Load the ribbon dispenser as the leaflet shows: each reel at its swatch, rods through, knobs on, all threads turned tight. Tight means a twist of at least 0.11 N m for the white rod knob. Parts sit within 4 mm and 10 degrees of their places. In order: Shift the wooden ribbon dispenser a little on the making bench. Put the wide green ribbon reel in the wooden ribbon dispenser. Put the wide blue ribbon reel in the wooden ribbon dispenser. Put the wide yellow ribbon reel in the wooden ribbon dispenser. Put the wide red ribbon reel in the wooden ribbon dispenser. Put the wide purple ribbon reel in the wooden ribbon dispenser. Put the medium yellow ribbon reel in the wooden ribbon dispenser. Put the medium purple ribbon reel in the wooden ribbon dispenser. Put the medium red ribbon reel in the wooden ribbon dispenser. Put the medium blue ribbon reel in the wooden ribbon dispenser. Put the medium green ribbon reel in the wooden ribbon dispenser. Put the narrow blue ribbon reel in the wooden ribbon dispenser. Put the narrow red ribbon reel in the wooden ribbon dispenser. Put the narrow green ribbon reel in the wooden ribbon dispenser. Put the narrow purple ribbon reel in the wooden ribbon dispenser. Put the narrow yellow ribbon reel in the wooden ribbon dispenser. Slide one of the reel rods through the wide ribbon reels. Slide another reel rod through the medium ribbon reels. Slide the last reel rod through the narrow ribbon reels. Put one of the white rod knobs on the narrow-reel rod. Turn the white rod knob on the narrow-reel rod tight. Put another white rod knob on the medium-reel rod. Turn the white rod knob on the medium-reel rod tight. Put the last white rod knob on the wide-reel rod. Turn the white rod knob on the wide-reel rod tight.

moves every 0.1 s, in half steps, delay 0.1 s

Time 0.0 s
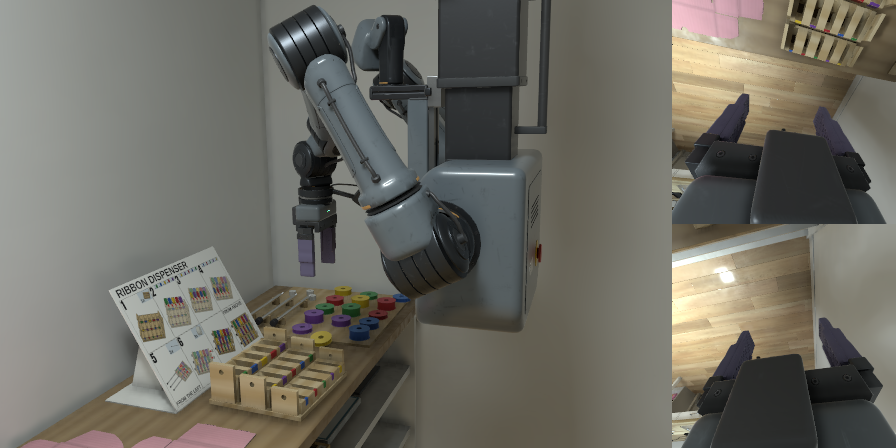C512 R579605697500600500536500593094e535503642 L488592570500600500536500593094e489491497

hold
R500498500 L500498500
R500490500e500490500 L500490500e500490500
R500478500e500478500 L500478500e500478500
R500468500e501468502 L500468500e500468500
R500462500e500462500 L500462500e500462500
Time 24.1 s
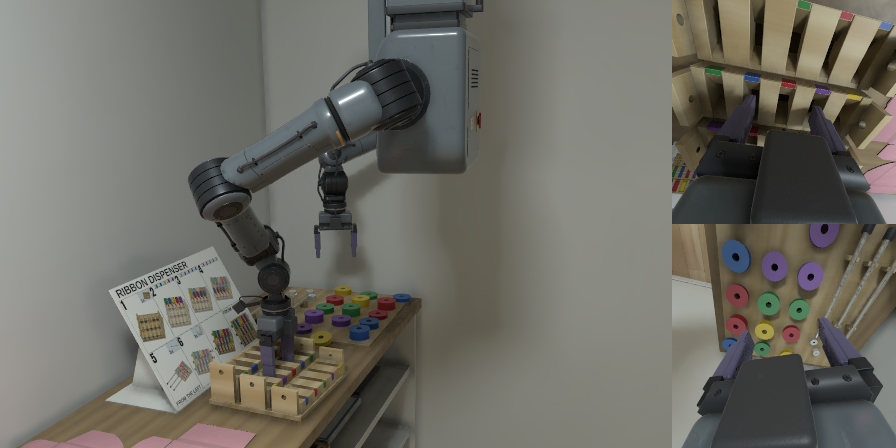C512 R496627729500600500400500496094e561529747 L462662609500600500459500409078e445549551

L500504500
hold
L500500500500500500460
L500500500500500500460
L500500500500500500460
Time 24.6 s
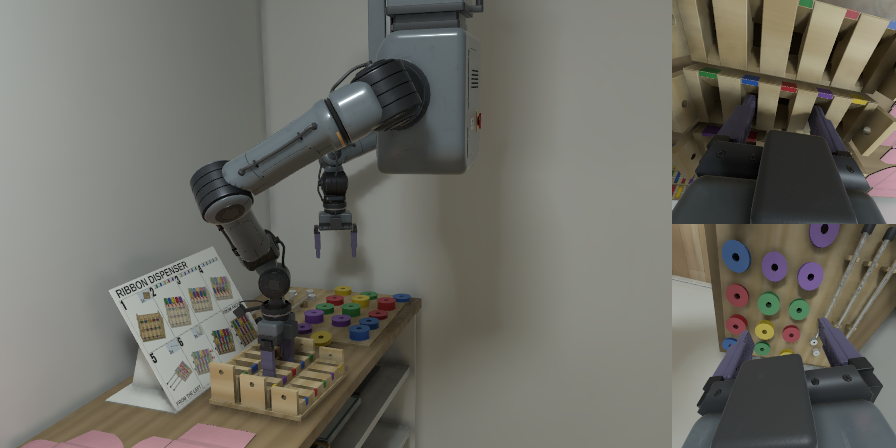C512 R496627729500600500400500496094e561529747 L462663609500600500459500409078e446550551

L500500500500500500460
L500500500500500500490
L500500500500500500490
L500500500500500500490
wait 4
R501506502500508500482 L500494500
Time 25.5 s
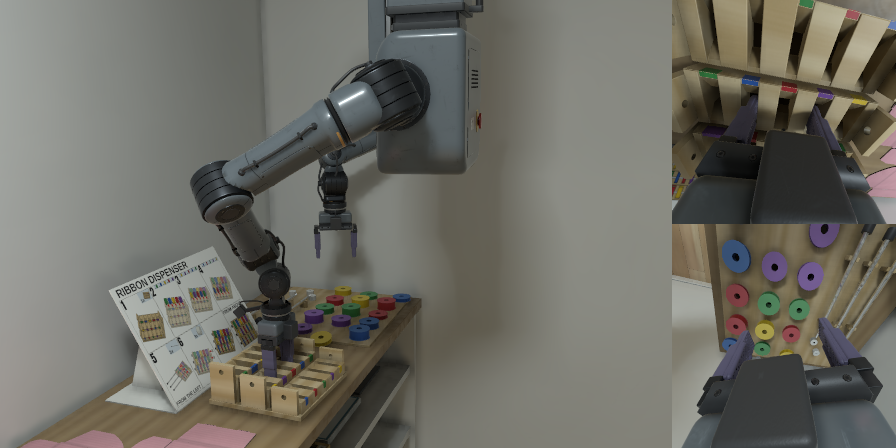C512 R496627729500600500400500496094e561529747 L462664609500600500459500409068e446550551

R502512506498518501500 L500488500
R501518508496528501500 L503478501500502500500
R501522513496534501500 L502470506501504502500
R501524513498538501500 L507472512503512501500
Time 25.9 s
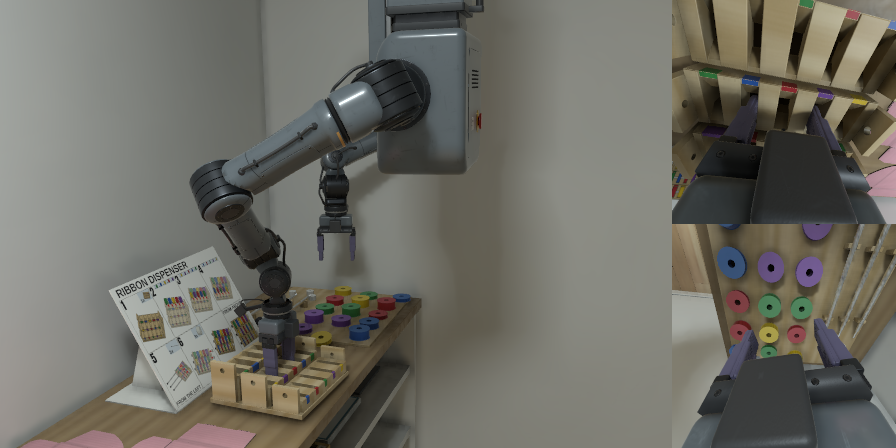C512 R497630731499600498401499515076e562530747 L463661609500600499458500409068e445549551

R503526512499538503500 L519472514502520499500
R503526512497538503500 L529478519500528500500
R506526510498538501500 L532486522501530502500
R509530507500538500500 L532494522501528502500
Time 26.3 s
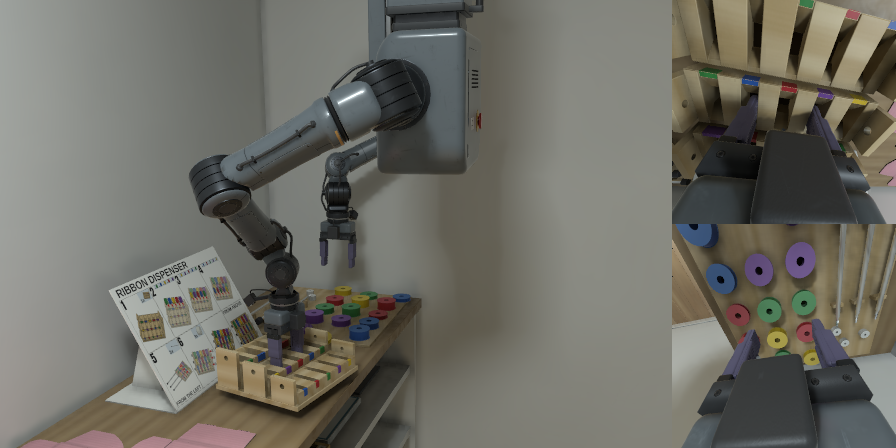C512 R498636733497600497410499543076e563531746 L469658612501600500440500420068e445548555

R513536501500538500500 L526498516501524502500
R517540500499540498500 L518502512502518499500
R520542496501538497500 L510504509502510499500
R523544493503538497500 L501506504501504502500
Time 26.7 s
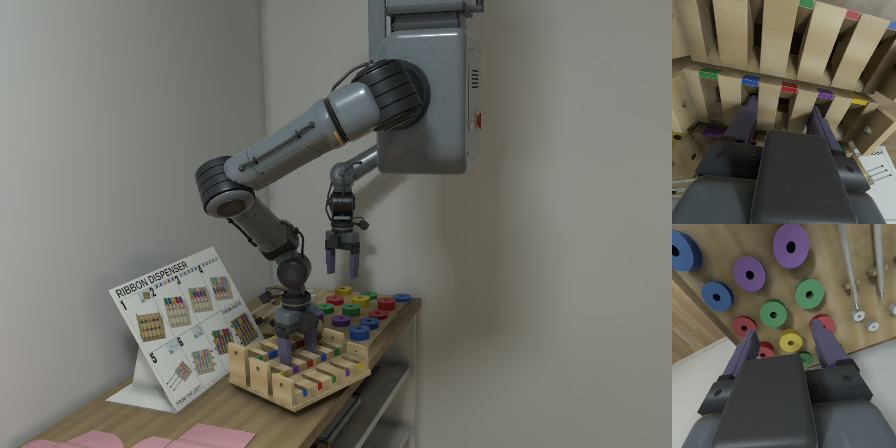C512 R501645733498600498426500568076e564534745 L474660615501600500430501429068e446549559

R527546491503536497500 L501508502
R523548493503528497500 L501506502
R515550494501520497500 L500502500
R506540498502510499500
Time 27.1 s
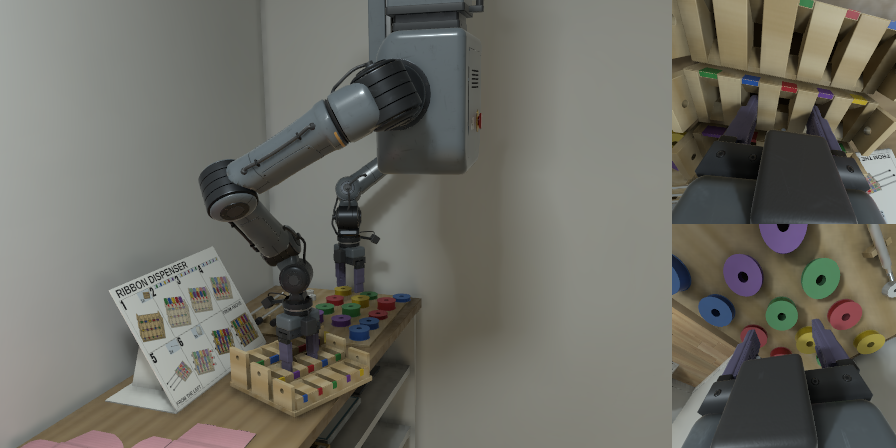C512 R506655732500600500443500582076e564540743 L474663615500600500429500429068e447551560

R502528499 L498494501
R498516501500500500500
hold
hold
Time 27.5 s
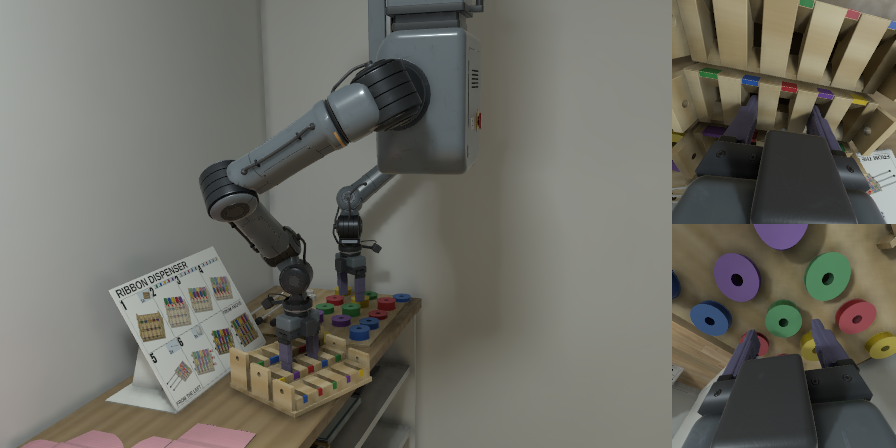C512 R506659732500600500444500583076e563542742 L474663615500600500429500429068e447551560

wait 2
L498494501
R499510498 L498502501500502500510
R499526496
R499536496
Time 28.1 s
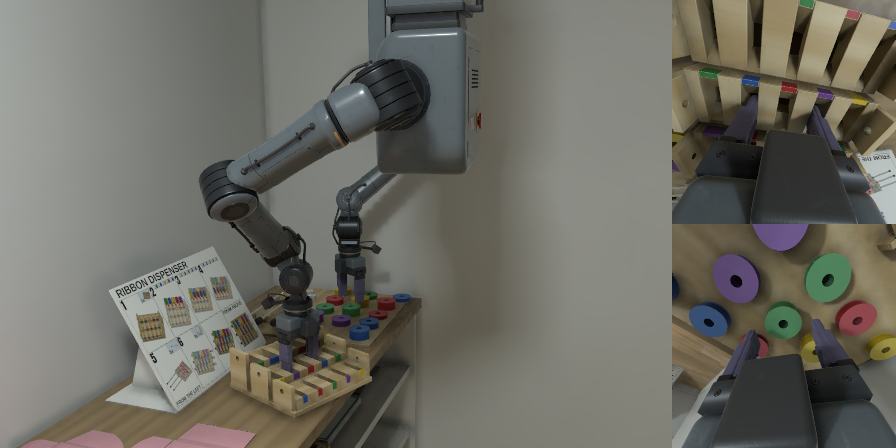C512 R506662731500600500444500583076e562544741 L474663615500600500429500429068e447551560

R498536501
R500530500500500500460
R500520500500500500460
R500512500501500502460
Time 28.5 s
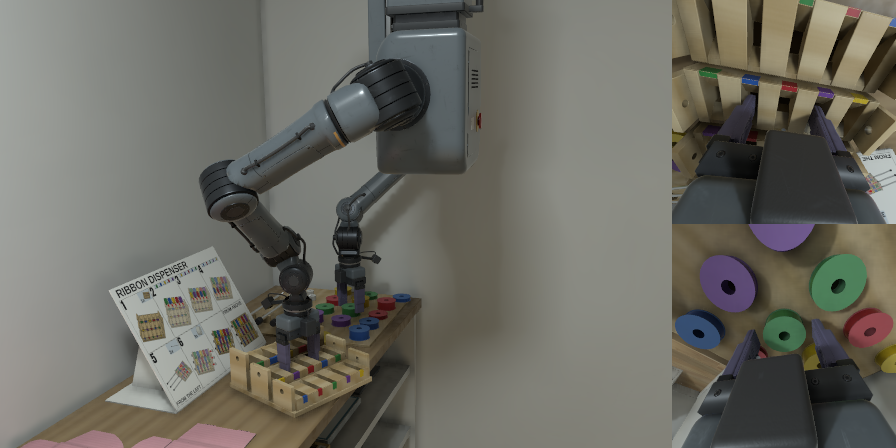C512 R506669731500600500444500583076e560548739 L474664615500600500429500430078e447551560

hold
R500500500500500500500
R498498501500500500460
R498500501500500500460
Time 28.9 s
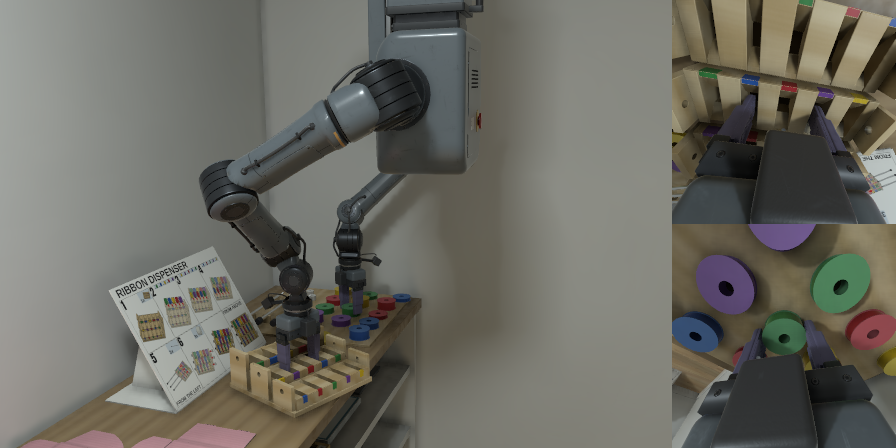C512 R506669731500600500444500583056e561549739 L474664615500600500429500430078e447551560

R500500500500500500490
R500500500500500500490
R500500500500500500490
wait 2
R500476500498500501500 L500484500
R500450500495500504500 L500462500499498498466
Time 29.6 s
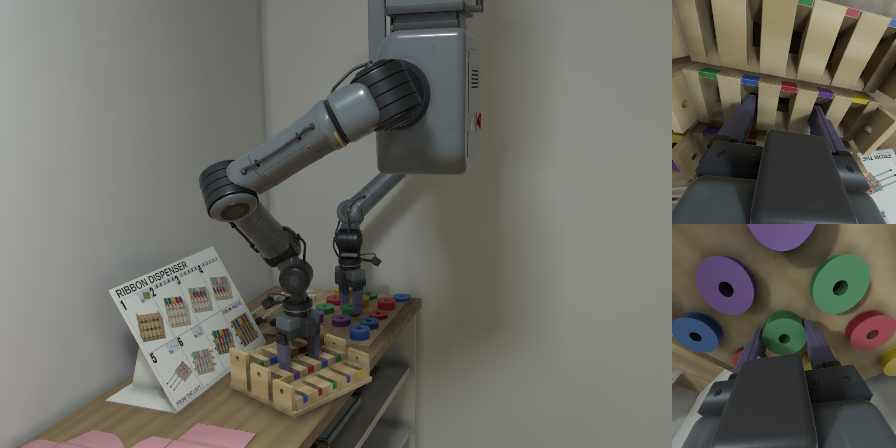C512 R506667731500600500444500583056e561547740 L474662615500600500429500430078e447550560

R499432496490498513500 L499444503499496498500
R493430483483496522500 L500438506499492498500e483466500
R484446455479494528500 L502452510497482497500
R474468429477494529500 L502472516493474494500
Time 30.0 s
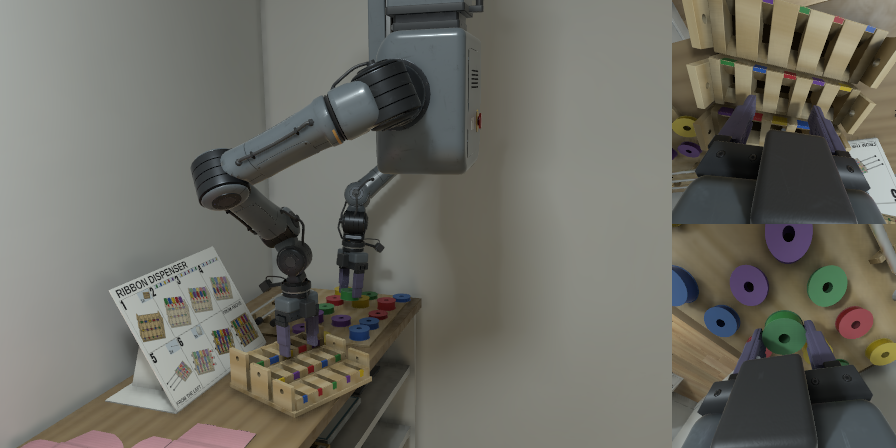C512 R504654727486598489442501581056e569535744 L473650617501600499434500425062e444544560

R470480413477494529500 L504486516493468492500
R468482414477494529500 L502490521493464492500
R468482414477494529500 L502492521491464493500
R468482414477494529500 L502492521491464493500
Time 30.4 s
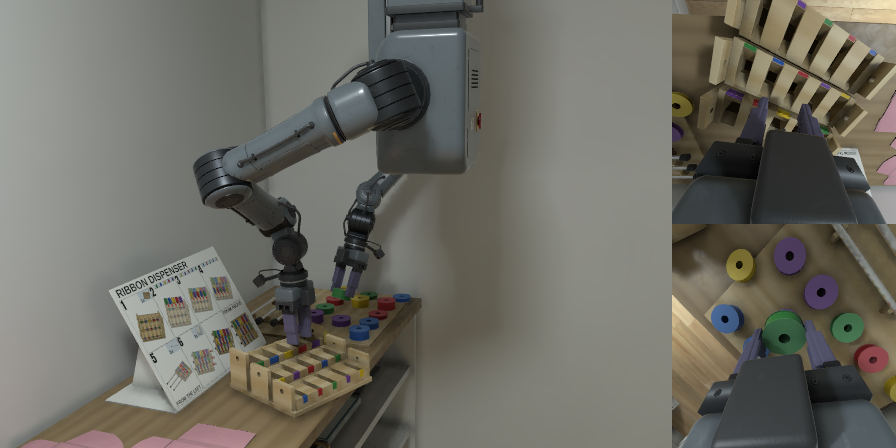C512 R497649708467590471438502578056e572534744 L474648621508600494456499410044e445546564

R469484411477494529500 L502492521493464492500
R470484413477496529500 L502494521493464494500
R468482414477496529500e498526490 L504494520493464494500
R468482414477494529500 L504492520493464492500e504494520
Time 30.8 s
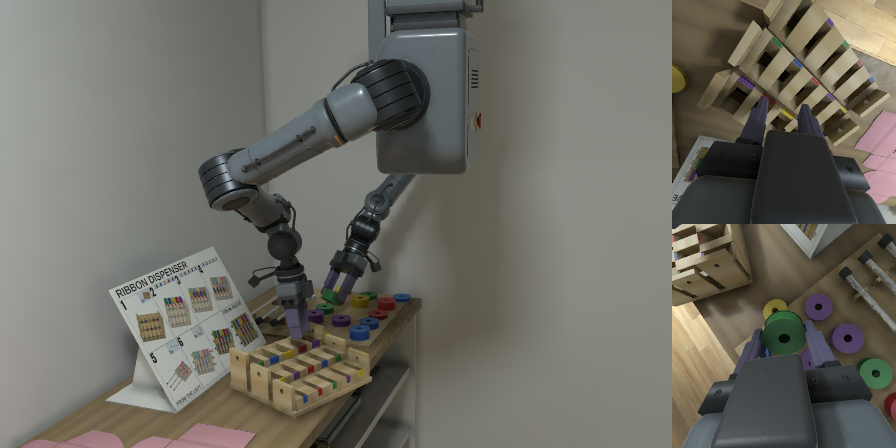C512 R491646688450574455435502576056e573539742 L475646625515599492482495402044e447547567

R468484414477494529500 L500492522493464492500e499486524
R471484417478494526500 L500492522493464494500e501494519
R478486434485496521500 L504492520493464492500
R484490455489498515500 L504492520493464492500
